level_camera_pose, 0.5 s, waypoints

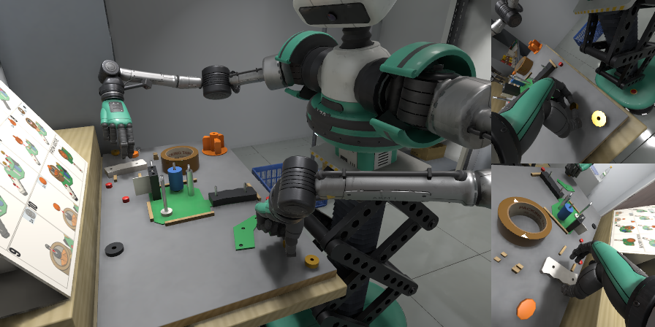R -346 355 836, -10 99 -5, 48 0 -88, 58, tips 15 10 124, 24 83 125, 6 83 125, -10 40 66, -22 39 60. L 73 410 484, 0 100 0, 11 0 -99, 5, tips 18 -31 106, 18 -58 109, 6 -43 69, -10 -40 61, -21 -40 55. Base. Camera 440, 0 43 90, 100 1 0
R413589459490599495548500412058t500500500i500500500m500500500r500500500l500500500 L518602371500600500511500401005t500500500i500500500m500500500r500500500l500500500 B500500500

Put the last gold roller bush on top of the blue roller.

R414589459490599495548500412058 L508582381499600500518500402000t500497498i501508496m500500495r500500497l500499497
